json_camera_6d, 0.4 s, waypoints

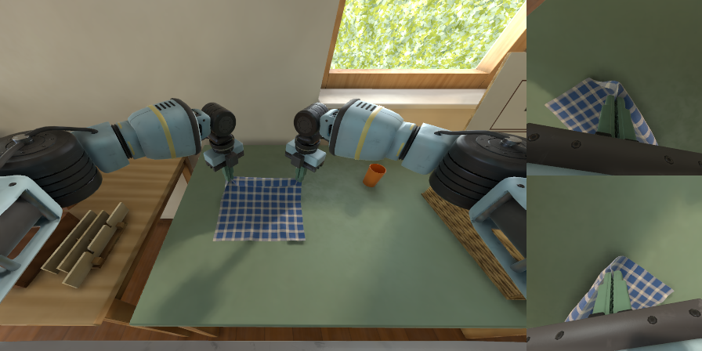R 124 6 595, 0 71 70, 71 50 -50, 2. L -116 4 598, 0 71 71, 70 -50 50, 2. Base. Head 0 45. Camera 530, 0 -71 -70
{"right": {"position": [0.124, 0.006, 0.595], "rotation": [0.705, -0.497, 0.506, 0.709, 0.495, -0.502], "gripper": 0.002}, "left": {"position": [-0.116, 0.004, 0.598], "rotation": [-0.710, -0.498, 0.498, 0.704, -0.500, 0.504], "gripper": 0.002}, "base": [0.000, 0.000, 0.000], "head": [0.001, 0.779]}

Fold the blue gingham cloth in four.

{"right": {"position": [0.124, 0.014, 0.584], "rotation": [0.706, -0.510, 0.492, 0.708, 0.508, -0.489], "gripper": 0.001}, "left": {"position": [-0.116, 0.011, 0.586], "rotation": [-0.710, -0.515, 0.480, 0.704, -0.509, 0.495], "gripper": 0.004}, "base": [0.000, 0.000, 0.000], "head": [0.004, 0.778]}
